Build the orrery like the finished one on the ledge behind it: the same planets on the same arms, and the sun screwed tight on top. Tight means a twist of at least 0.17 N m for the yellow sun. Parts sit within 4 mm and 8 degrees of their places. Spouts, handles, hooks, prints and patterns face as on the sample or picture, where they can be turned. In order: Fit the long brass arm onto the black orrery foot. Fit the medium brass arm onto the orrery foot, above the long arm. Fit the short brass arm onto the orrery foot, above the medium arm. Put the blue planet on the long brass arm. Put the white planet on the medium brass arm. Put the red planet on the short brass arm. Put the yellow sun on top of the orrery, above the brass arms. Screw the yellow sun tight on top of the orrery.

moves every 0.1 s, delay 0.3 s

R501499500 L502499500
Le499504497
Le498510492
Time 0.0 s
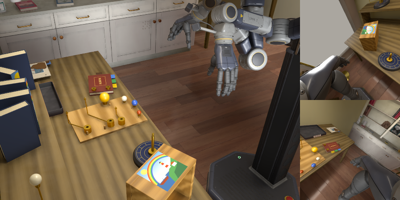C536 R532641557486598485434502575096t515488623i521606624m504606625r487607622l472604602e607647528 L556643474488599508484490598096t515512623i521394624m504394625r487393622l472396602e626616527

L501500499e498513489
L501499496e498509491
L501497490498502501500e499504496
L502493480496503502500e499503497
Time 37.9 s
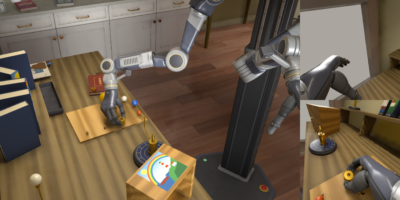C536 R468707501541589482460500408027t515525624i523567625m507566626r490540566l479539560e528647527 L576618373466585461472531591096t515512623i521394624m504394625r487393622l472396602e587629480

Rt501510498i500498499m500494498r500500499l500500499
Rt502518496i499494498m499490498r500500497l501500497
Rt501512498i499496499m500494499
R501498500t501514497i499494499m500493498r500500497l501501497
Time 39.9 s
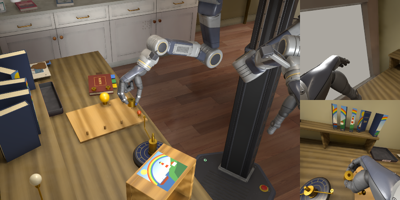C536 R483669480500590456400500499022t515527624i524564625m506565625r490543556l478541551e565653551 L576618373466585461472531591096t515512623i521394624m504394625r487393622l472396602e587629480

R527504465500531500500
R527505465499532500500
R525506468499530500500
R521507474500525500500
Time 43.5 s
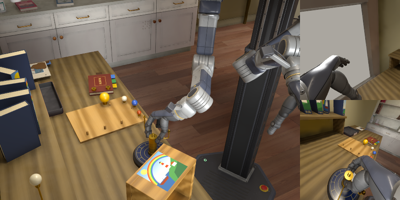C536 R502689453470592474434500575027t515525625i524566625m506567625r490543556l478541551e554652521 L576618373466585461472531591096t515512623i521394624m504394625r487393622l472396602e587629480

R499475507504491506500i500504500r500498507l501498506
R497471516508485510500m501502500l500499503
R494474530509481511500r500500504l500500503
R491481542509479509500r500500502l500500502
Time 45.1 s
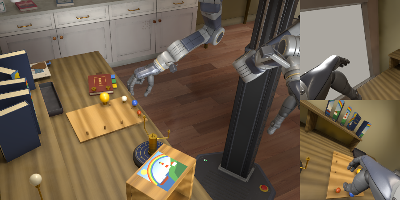C536 R487679513477597490404476486041t515518624i524574625m507575625r490540566l479539560e573639584 L576618373466585461472531591096t515512623i521394624m504394625r487393622l472396602e587629480

R496524515526484499500
R498526510524486501500
R501521505516490501500
R502515501509495501500
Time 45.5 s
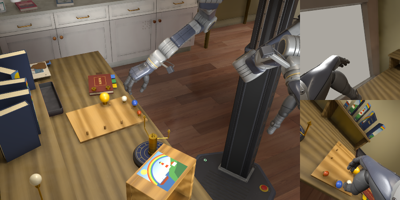C536 R483687527479597512412487455041t515518624i524574625m507575625r490540566l479539560e563630596 L576618373466585461473531591096t515512623i521394624m504394625r487393622l472396602e587629480

hold
R502502500
hold
R501499500
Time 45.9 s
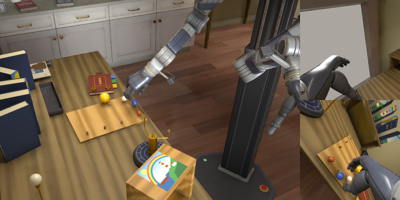C536 R482696531475591533420500440041t515518624i524574625m507575625r490540566l479539560e556631595 L576618373466585461473531591096t515512623i521394624m504394625r487393622l472396602e587629480

hold
R501499500500499500500
hold
hold
hold
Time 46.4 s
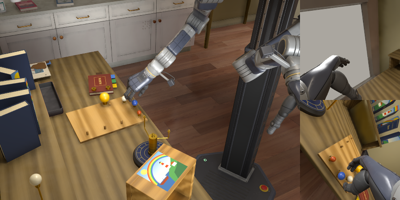C536 R482697531475591533420500440041t515518624i524574625m507575625r490540566l479539560e556631595 L576618373466585461473531591096t515512623i521394624m504394625r487393622l472396602e587629480

hold
R501504500
R501509500t500504500i500497500m500496500
R501513500t501506499i500498500m500497499l500500499
R501514500t500503500i500498500m500497500l500501500
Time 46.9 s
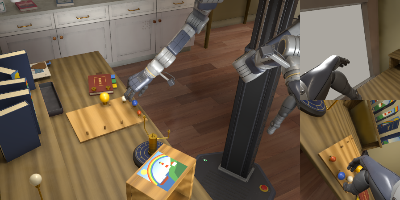C536 R482697531475591533420500440041t515518624i524574625m507575625r490540566l479539560e556631595 L576618373466585461473531591096t515512623i521394624m504394625r487393622l472396602e587629480

R502512500t500504500i500496500m500496500e499503497
R502508501
Rt500504500i500496500m500495500
R501500500t500504500i500496500m500496500l500499500
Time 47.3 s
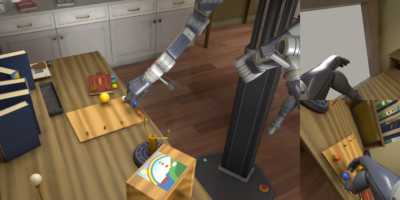C536 R482704531475591533420500440033t515523624i524571625m507571625r490540566l479539560e556633593 L576618373466585461473531591096t515512623i521394624m504394625r487393622l472396602e587629480

Rt500504500i500496500m500495500
Rt500504500i500496500m500495500
Rt500501500i500501500m499500500
Rt501510497i499497499m499497498r500500499l500500499
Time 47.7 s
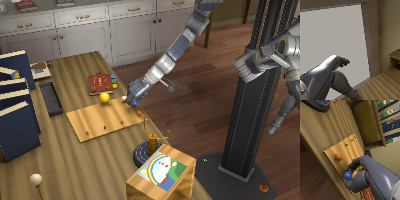C536 R482705531475591533420500440024t515527624i524566625m507566625r490540566l479539560e556633593 L576618373466585461473531591096t515512623i521394624m504394625r487393622l472396602e587629480

Rt502519494i499493498m499493497r500500497l501500497
Rt502524492i498488497m500489496
Rm500488495r500500497l501501497
Ri498488496m500488495r500500497l501500497e512506493
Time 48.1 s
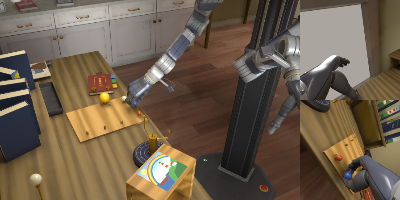C536 R482705531475591533420500440022t515529624i524566625m506565625r490540565l479539559e556634593 L576618373466585461472531591096t515512623i521394624m504394625r487393622l472396602e587629480

Rr500500497l500500498e523512486
Rr500500497l500500498e526513483
Rt502520494i499491498m500490497r500500497l500500498e524512482
Rt501516495i499493498m500492497l500501498e522510481
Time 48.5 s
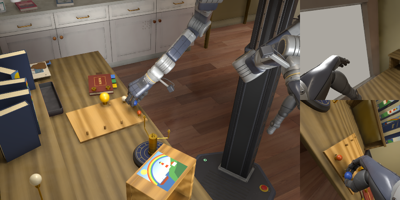C536 R482705531475591533420500440020t515529624i523564625m506564625r490540561l479539555e559634592 L576618374466585461473531591096t515512623i521394624m504394625r487393622l472396602e587629480

Rr499501498l500501498e521509480
Re519509479
Rl500501499e517508480
Rr500501499e516507480
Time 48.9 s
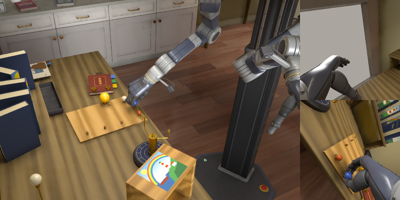C536 R482705531475591533420500440020t515529624i524564625m506564625r491540558l479540553e569640584 L576618373466585460472531591096t515512623i521394624m504394625r487393622l472396602e587629480

Re515507479
Re513506479
Rr500502499l500501499e511505480
Re510504480
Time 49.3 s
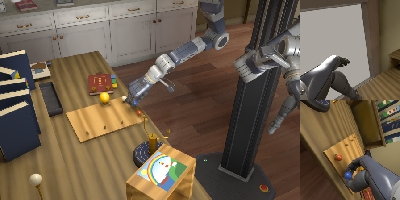C536 R482705531475591533420500440020t515529624i524564625m506564625r490541557l478541551e577643575 L576618373466585461472531591096t515512623i521394624m504394625r487393622l472396602e587629480

R501494500
R501485500500498500500
R503473496500492500500
R507462490500485500500e499494515
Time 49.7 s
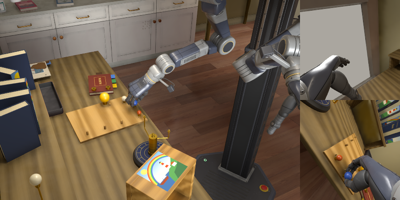C536 R482704531475591533420500440020t515529624i524564625m506564625r490543556l478542551e583645566 L576618373466585461472531591096t515512623i521394624m504394625r487393622l472396602e587629480

R511457478500480500500
R516459466500477500500t501517495
R519466457500476500500t501520493i499491497m499490496
R521473452500476500500t502522493i499490497m499489496
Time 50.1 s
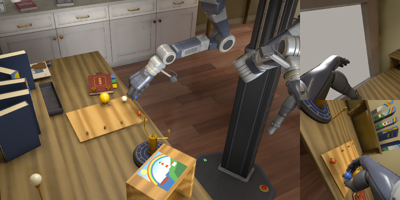C536 R484691527470591529431500428020t515529624i524564625m506564625r490543556l478542551e583643570 L576618373466585461473531591096t515512623i521394624m504394625r487393622l472396602e587629480

R522479449500475500500t502523492i498490497
R522483447499475500500m500489495
R523487447499476499500
R523490446500476499500t501516495i499493498m500492497
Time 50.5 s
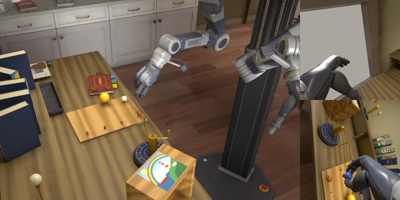C536 R491678507461591516462500408019t514529624i524564625m506564625r490543556l478542551e577644574 L576618373466585461472531591096t515512623i521394624m504394625r487393622l472396602e587629480

R523492446500476500500
R523493446499476500500
R522494446500476500500t502519495i499492498m500491497
R522494446500475500500t502520494
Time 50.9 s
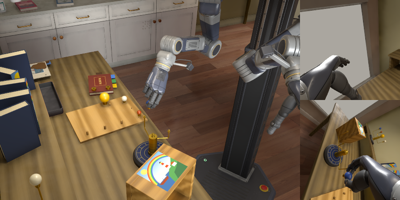C536 R501673483459591501498500400020t514529624i524564625m506564625r490543556l478542551e567649565 L576618373466585461472531591096t515512623i521394624m504394625r487393622l472396602e587629480

R522494446499475500500t502522492i498490497m500489495
R522494446499476500500t502523492m500488495
R522495447500476500500
R521496449500477500500
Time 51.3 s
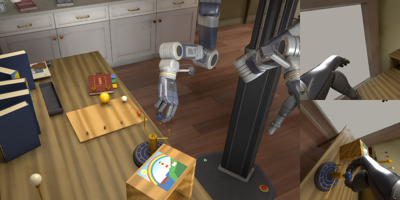C536 R511670455462591484539500408020t515530624i524564625m506565625r490543556l478542551e560654541 L576618373466585461472531591096t515512623i521394624m504394625r487393622l472396602e587629480

R517498457499481500500
R513500468499485500500
R509503480500490499500
R504506492
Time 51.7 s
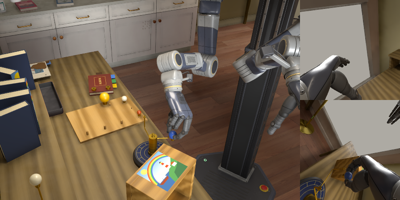C536 R520669432469591472567500426020t515530624i523564625m507564625r490543556l478542551e556651520 L576618373466585461472531591096t515512623i521394624m504394625r487393622l472396602e587629480

R501506499499499500500
hold
R501500501
hold
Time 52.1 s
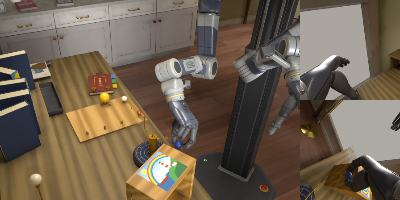C536 R522671426472591469574500433020t515530624i523564625m507564625r490543556l478542551e554650516 L576618373466585461473531591096t515512623i521394624m504394625r487393622l472396602e587629481

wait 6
R500499501
hold
hold
R500500502
R500503502
R499505503
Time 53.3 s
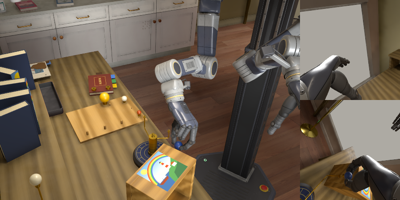C536 R522671426472591469574500433020t515530624i523564625m507564625r490543556l478542551e555650516 L576618373466585461472531591096t515512623i521394624m504394625r487393622l472396602e587629480

R499506502
R500505501
R502505500
R503505499
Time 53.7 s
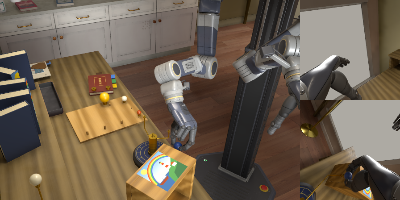C536 R521673427472591469574500433020t515530624i523564625m507564625r490543556l478542551e555650517 L576618373466585461472531591096t515512623i521394624m504394625r487393622l472396602e587629480

R503506498
R503506498
R502507499
R502507500
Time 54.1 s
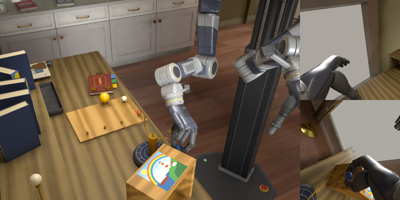C536 R522675426472591469574499433020t514530624i523564625m507564625r490543556l478542551e555650517 L576618373466585461472531591096t515512623i521394624m504394625r487393622l472396602e587629480

R502505500
hold
Rt505523492m499488495
hold
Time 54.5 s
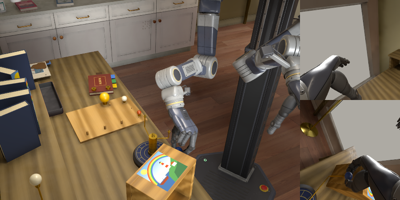C536 R522677426472591469574499433019t513529624i523564625m507565625r490543556l478542551e555650518 L576618373466585461473531591096t515512623i521394624m504394625r487393622l472396602e587629480

hold
R500499502
R499496503t506524492m500487495
R498497501i499490497
R499500499
R500502498t504525491
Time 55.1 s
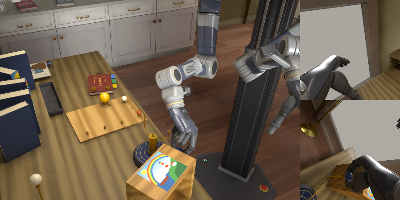C536 R523677426472591469574500433019t513529624i523563625m506564625r490543556l478542551e555650518 L576618373466585461472531591096t515512623i521394624m504394625r487393622l472396602e587629480

R501504499
R501506500
R501507501
R501507501
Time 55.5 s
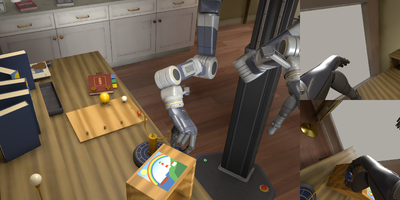C536 R522677425472591469574500433019t514529624i524563625m507564625r490543556l478542551e555650517 L576618373466585461472531591096t515512623i521394624m504394625r487393622l472396602e587629480

hold
Rt506524491m499487494
hold
hold
